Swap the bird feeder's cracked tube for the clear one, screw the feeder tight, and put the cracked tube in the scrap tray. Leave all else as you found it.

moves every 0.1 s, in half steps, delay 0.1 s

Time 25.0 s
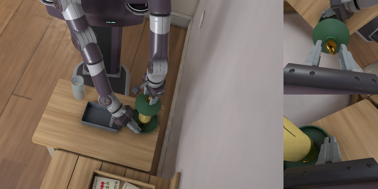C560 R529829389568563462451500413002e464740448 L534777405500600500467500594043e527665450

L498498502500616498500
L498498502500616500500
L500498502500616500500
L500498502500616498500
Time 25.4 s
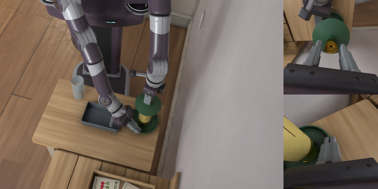C560 R529829389568563462451500413002e464740448 L534777405500600500554500584043e527666450

L498498504500616498500
L496498504500614498500
L498498502500614498500
L498496502500614498500
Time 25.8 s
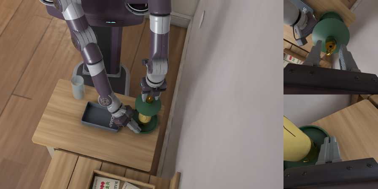C560 R529829389568563462451500413002e464740448 L534777405500600500599500511043e527665450

L498496502500616498500
L498498502500616498500
L498498502500616498500
L498498502500616498500
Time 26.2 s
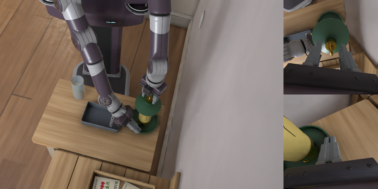C560 R529829389568563462451500413002e464740448 L534777405500600500570500429043e527665450

L498498502500614498500
L498498502500616500500
L498498502500618500500
L500498502500614498500
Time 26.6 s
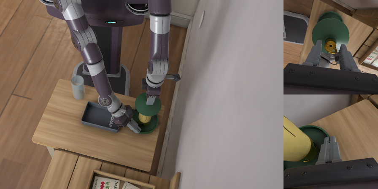C560 R529829389568563462451500413002e464740448 L534777405499600500489500401043e527665450

L500498502498616498500
L498498502498616498500
L498498502500608498460
L498498502500568500460
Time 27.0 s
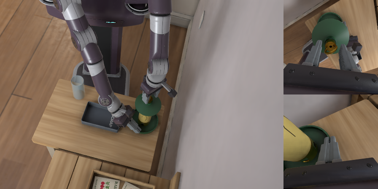C560 R529829389568563462451500413002e464740448 L534777405500600500416500446043e527665450

L498498502500522500468
hold
L498498504500490500500
L498498504500450500500
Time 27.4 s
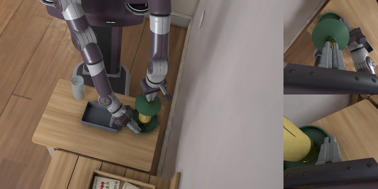C560 R529829389568563462451500413002e464740448 L534777405500600500407500462005e527666449

L498498502500406502500
L498498502500388502500
L498498502500384502500
L498498502500384502500
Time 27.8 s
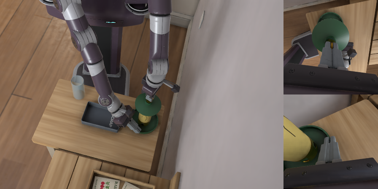C560 R529829389568563462451500413002e464740448 L534777405500600500453500412005e527666449

L498498502498384502500
L496498502498384502500
L496498502498382502500
L498498502498384504500
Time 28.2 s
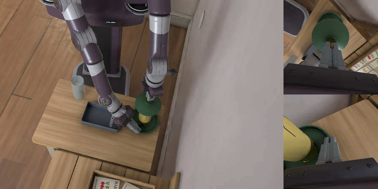C560 R529829389568563462451500413002e464740448 L534777405501600500550500414005e527665449

L498498502498384504500
L498498502498382502500
L498498500498382502500
L498498500498384502500
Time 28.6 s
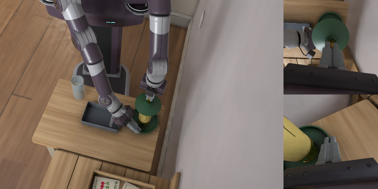C560 R529829389568563462451500413002e464740448 L534777405500600501597500474005e527666449

L498498500496384502500
L498498500496386500500
L498498500498384500500
L498498502498384500500
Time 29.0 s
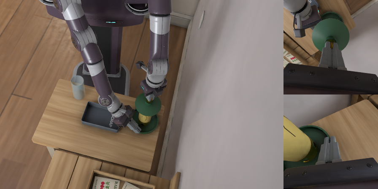C560 R529829389568563462451500413002e464740448 L534777405500600501580499560005e527666449

L498498502498386500500
L500498502498386500500
L500498502498384500500
L498498502498382500500
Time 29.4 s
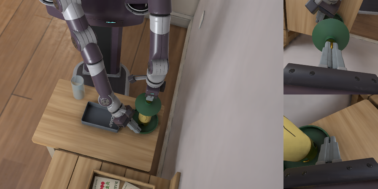C560 R529829389568563462451500413002e464740448 L534777405500600501504499600005e527666449

L498498502498384500500
L498498502498384502500
L498498502498382502500
L498498502498384502500
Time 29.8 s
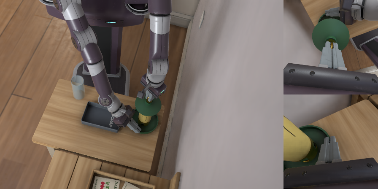C560 R529829389568563462451500413002e464740448 L534777405500600500424500565005e527665449

L498498502498392502538
L498498502498434500500
L498496502498478500500
hold
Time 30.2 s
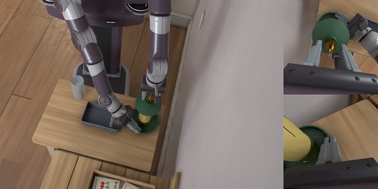C560 R529829389568563462451500413002e464740448 L534777405500600500400500508043e527665450

L498498502
hold
hold
L498498502500550500500
L498498502500600498500
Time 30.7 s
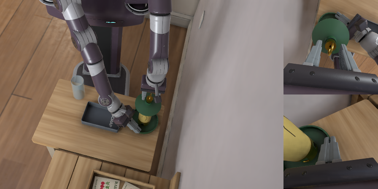C560 R529829389568563462451500413002e464740448 L534777405500600500401500513043e527665450

L500498502500614498500
L498498502500614498500
L498498502500616498500
L498498502500618498500
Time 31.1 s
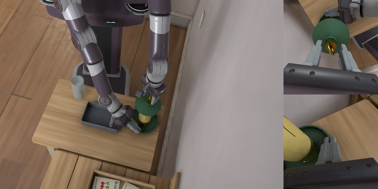C560 R529829389568563462451500413002e464740448 L534777405500600500447500585043e527665450

L498496502500616500500
L498496502500616500500
L500498502500616498500
L500498502500618498500
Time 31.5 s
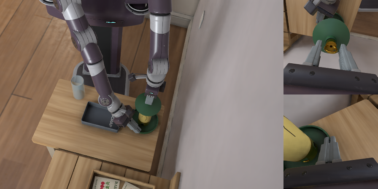C560 R529829389568563462451500413002e464740448 L534776405500600500533500594043e527665450

L498498502500614498500
L498498502500606498460
L498498504500566500460
L498498502500522500471
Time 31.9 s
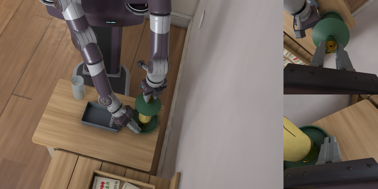C560 R529829389568563462451500413002e464740448 L534777405500600500591500540014e527665450

L498498502
L498498502500490500500
L498498502500450500500
L498496502500414500500
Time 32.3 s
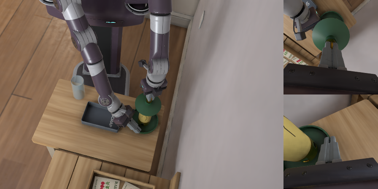C560 R529829389568563462451500413002e464740448 L534777405500600500590500544005e527665450

L498494502500436500500
L498492502500478500500
hold
hold
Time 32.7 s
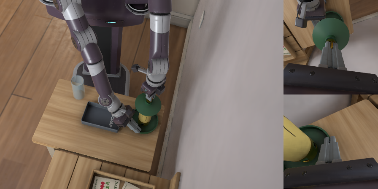C560 R529829389568563462451500413002e464740448 L534776405500600500568500574005e527665450

hold
R498498502500500500524 L502480506496488502500
L506464512492470502500
L513462522486444506500
L523468531482420509500
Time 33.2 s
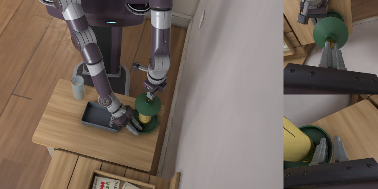C560 R529829389568563462451500413026e464740448 L535772406499600497559503581005e527662453

L529470535480408513500
R498494504 L529474539480406517500
R488476508 L531478541479406523500
R478458513 L531480541481408527500
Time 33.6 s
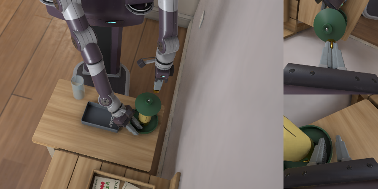C560 R529829389568563462451500413026e464739448 L541766413497598480495520598005e530654466

R463442519500498504500 L531484541483408532500
R453434525502496506500 L531488543481410533500
R449428531504494506500 L531490543481412537500
R447424535506492508500 L531492543483416540500
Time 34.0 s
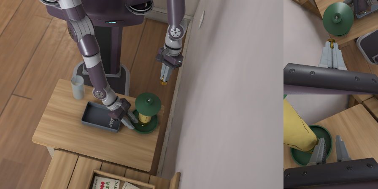C560 R522817392567564463452499412026e461723448 L548763422494593463428522566005e532653479

R453422539506492508500 L527494535487430536500
R463420541506492508500 L519496525489448530500
R481416539506492510500 L510498514494472516500
R501414538504492510530
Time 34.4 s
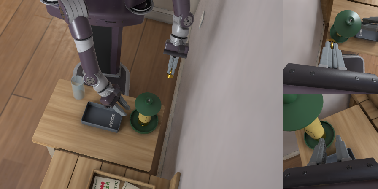C560 R512800400565569468456499410026e456701450 L555762429493586450401502517005e533655488

R529422531504492508500
R553426520506492508500
R570438508506492508500
R576448500504494508500
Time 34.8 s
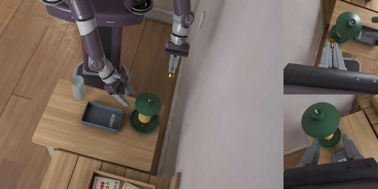C560 R518783406562574473461499408056e459684455 L555762429493586449401500513005e533655489

R562462496502496506500
R546470495502496504500
R524482499
hold
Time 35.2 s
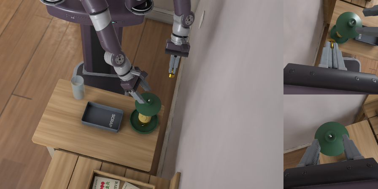C560 R532775406558578478464500407056e467678455 L555762429493586449401500513005e533655489

hold
hold
R508516496
R518534493
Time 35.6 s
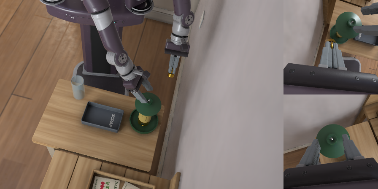C560 R533774406559578478465500406056e467678455 L555762429493586449401500513005e533655489

R520540493
R516534494
R508518498
hold
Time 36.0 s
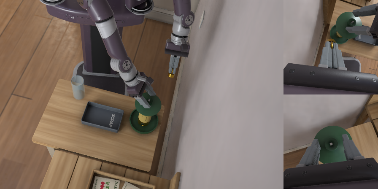C560 R537782404558578478465500406056e471686452 L555762429493586449401500513005e533655489

R498498502
R498498502500500500463
hold
hold
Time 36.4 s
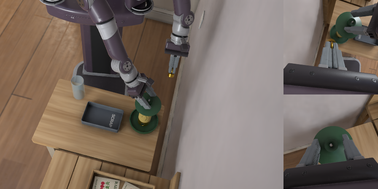C560 R538783404559578478465500406048e471687452 L555762429493586449401500513005e533655489

hold
hold
hold
R498470502
R496440500
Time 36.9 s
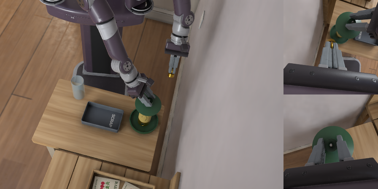C560 R538782404558578478465500406031e471687452 L555762429493586449401500513005e533655489

R490424494500502500500
R478424483500504500500
R457450459500508500500
R438482438500510500500
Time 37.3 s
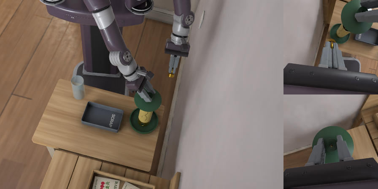C560 R535767400558578476463500407031e468676454 L555762429493586449401500513005e533655489

R434522434500512500500
R440552440500512500500
R445570448498512500500
R451578455498514500500
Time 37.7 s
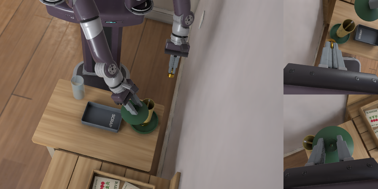C560 R521774386556578472455501411031e462680447 L555762429493586449401500513005e533655489

R455584459498514500500
R455588463498514500500
R457590465498514500500
R459590465498514500500
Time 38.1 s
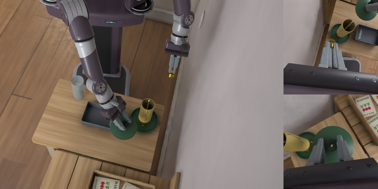C560 R511793377553578467446500416031e458696440 L555762429493586449401500513005e533655489

R461592467498512500500
R463588469498512500500
R469572475498512500500
R478556483498508500500
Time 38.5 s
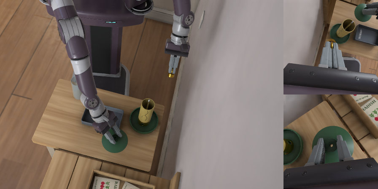C560 R503814370549578462439500421031e455715435 L555762429493586449401500513005e533655489

R488528492
hold
R498498502
hold
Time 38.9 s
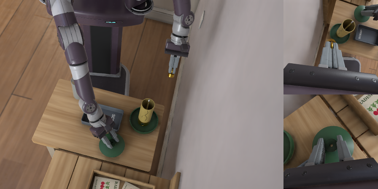C560 R501819368548578460437500422031e454724435 L555762429493586449401500513005e533655489

hold
hold
R500510502
R500522502
R498520502
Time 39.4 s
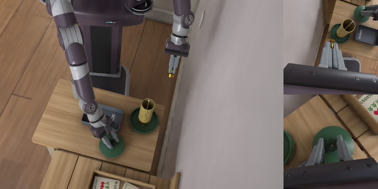C560 R501821368548578461437500422031e454725435 L555762429493586449401500513005e533655489

R498516502
R498510502
R498504502500502498525
R498500502
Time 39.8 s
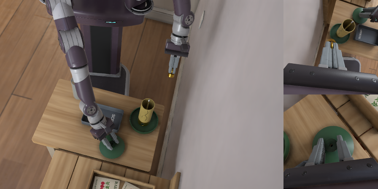C560 R501825368548578460437500422031e454730435 L555762429493586449401500513005e533655489

R498498502500500500500
hold
hold
hold
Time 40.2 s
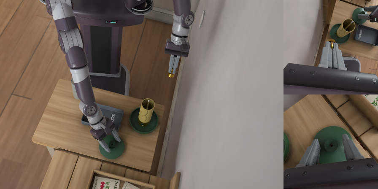C560 R501825368548578460437500423056e454730435 L555762429493586449401500513005e533655489

R500472508500498500500
R504444516500496500500
R511428536500492500500
R518424557502486502500
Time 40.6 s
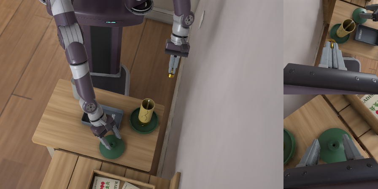C560 R502818370549578461438500421056e454723435 L555762429493586449401500513005e533655489

R522418565502484502500
R524420567502484502528
R528424569502484502500
R534430569504484502500
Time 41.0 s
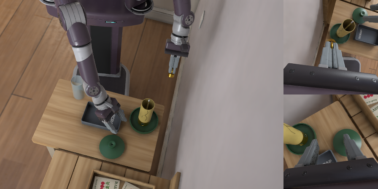C560 R507800383552579467447499415077e456703441 L555762429493586449401500513005e533655489

R544436567504484502500
R554442566502484502500
R566452562502484502500
R572464556502484502500
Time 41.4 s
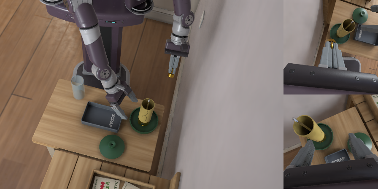C560 R518787397554580473457499410084e461688448 L555762429493586449401500513005e533655489

R565476546502488502500
R549484533502490500500
R525492519
hold
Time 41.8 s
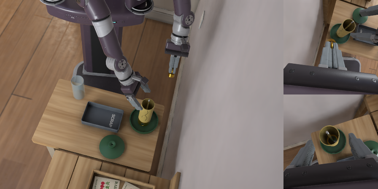C560 R531783406555581479465500406084e469684453 L555762429493586449401500513005e533655489

hold
hold
R506514500
R512530498
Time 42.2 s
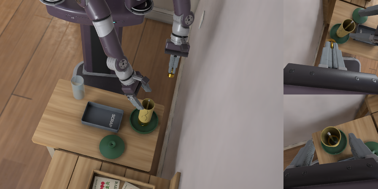C560 R532783406555581479465500406084e469684453 L555762429493586449401500513005e533655489

R516538494
R516540492
R514538494
R512528496
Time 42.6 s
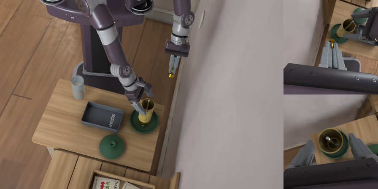C560 R536793404555581480465500406084e472692451 L555762429493586449401500513005e533655489

R506516500
hold
hold
R498496502500500500462
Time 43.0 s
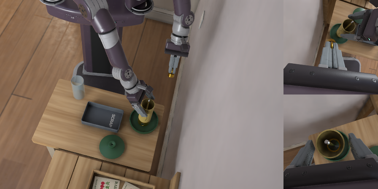C560 R537796404555581480465500406084e474697450 L555762429493586449401500513005e533655489

hold
hold
hold
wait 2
R498470502
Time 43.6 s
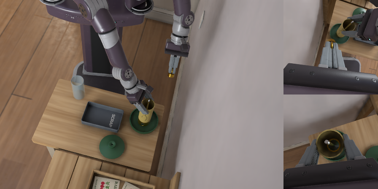C560 R537796404555581480465500406058e474697450 L555762429493586449401500513005e533655489

R498438502
R498414502
R498400502
R498392502
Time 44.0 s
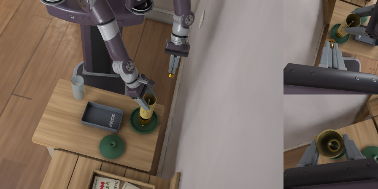C560 R537781404555581479465500406058e472687452 L555762429493586449401500513005e533655489

R496392504
R496394504
R490396504
R463418519
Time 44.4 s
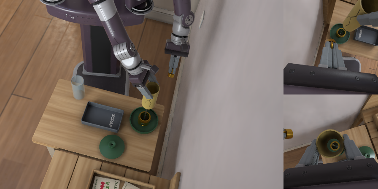C560 R537758404555581480465500406058e468671457 L555762429493586449401500513005e533655489

R435442534500502500500
R419486542
R415526544
R421554540
